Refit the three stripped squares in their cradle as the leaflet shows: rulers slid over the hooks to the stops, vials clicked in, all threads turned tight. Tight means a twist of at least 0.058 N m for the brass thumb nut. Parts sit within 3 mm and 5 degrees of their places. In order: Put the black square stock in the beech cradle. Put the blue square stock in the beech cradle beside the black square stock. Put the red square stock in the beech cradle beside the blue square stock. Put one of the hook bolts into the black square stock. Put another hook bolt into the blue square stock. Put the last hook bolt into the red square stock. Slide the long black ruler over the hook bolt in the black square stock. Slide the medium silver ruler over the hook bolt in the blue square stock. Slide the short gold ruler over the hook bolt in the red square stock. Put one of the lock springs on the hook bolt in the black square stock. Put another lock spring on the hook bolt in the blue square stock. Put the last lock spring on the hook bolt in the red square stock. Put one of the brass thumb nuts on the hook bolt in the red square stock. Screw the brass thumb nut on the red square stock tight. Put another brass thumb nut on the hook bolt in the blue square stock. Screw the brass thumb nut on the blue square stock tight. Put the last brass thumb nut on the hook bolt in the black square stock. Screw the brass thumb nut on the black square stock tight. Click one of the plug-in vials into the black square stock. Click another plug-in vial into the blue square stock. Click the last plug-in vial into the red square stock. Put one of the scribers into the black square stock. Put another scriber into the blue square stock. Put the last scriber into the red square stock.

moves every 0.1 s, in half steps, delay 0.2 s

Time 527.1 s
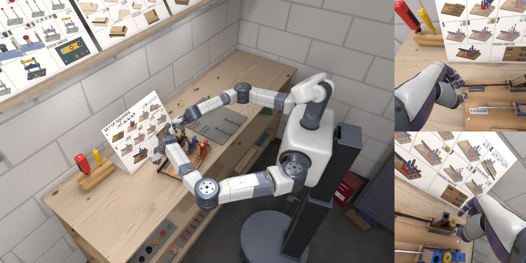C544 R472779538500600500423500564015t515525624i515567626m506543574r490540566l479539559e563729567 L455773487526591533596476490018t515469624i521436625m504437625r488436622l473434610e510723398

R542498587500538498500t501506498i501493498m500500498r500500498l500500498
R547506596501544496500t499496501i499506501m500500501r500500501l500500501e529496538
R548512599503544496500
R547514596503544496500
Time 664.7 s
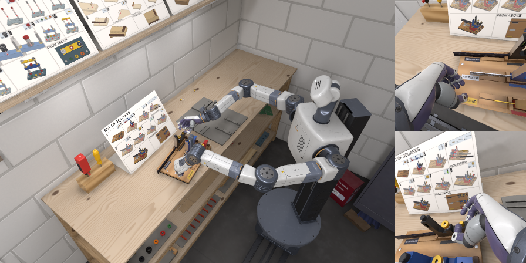C544 R476787547447558438425502566012t517528607i517567608m506543574r490540566l479539559e577760621 L483788481520591537597476507018t515469624i521436625m504437625r488436622l473434610e573745432

R520440557507512493500
R529436575512514490500
R532436588514516488500
R533438592514518488500
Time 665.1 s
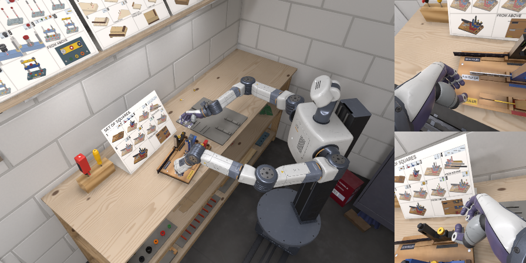C544 R479777557445562444430501571012t517528607i517567608m506543574r490540566l479539559e581755625 L483788481520591537597476507018t515469624i521436625m504437625r488436622l473434610e573745432

R533442596514520488500e535464531
R533446596515520487500
R532450598513518486500
R533452596513518486500
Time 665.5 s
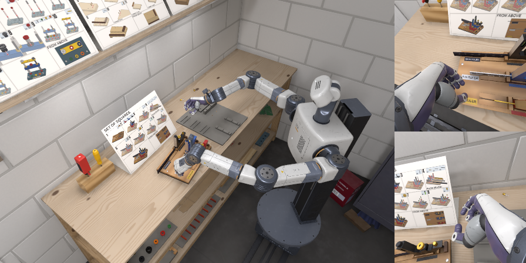C544 R486766576444571458439499579012t517528607i517567608m506543574r490540566l479539559e588748632 L483788481520591537597476507018t515469624i521436625m504437625r488436622l473434610e573745432

R533460596513518486500
R530468587512518488500
R522486567510514490500
R514500545507508493500
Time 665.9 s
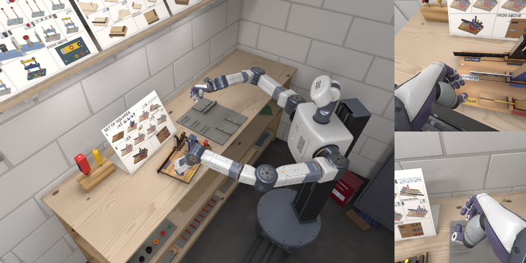C544 R492759594447579471449497586012t517528607i517567608m506543574r490540566l479539559e594746636 L483787481520591537597476507018t515469624i521436625m504437625r488436622l473434610e573745432

R506506522503504496500
hold
hold
hold
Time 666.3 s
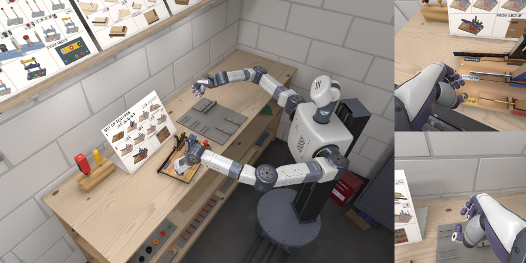C544 R494759601448582475452496588012t517528607i517567608m506543574r490540566l479539559e596745637 L483788481520591537597476507018t515469624i521436625m504437625r488436622l473434610e573745432

B502502505
B508507518
R498500498 B515514537
B521520552
B525523560
